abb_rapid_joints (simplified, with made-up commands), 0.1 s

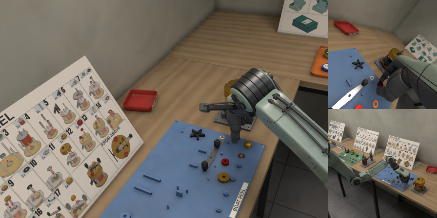R joints -10 21 90 -27 -84 43, 700 32 45, 1 -1 -100, 80 -60 2, 6, tips 20 38 148, 22 72 150, 8 54 76, -13 52 67. Torso joints 623. Base. Camera 185 474 635, 73 -33 -60, -47 -88 -8
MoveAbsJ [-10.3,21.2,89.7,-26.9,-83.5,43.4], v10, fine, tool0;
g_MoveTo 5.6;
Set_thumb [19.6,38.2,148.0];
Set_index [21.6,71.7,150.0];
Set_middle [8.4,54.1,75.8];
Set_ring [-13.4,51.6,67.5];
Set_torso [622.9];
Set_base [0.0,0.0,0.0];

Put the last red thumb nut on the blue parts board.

MoveAbsJ [-10.5,20.5,87.2,-27.2,-81.2,45.4], v150, fine, tool0;
g_MoveTo 0.0;
Set_thumb [20.5,45.0,146.2];
Set_index [22.5,64.9,148.0];
Set_middle [8.4,53.6,76.0];
Set_ring [-13.3,50.7,68.0];
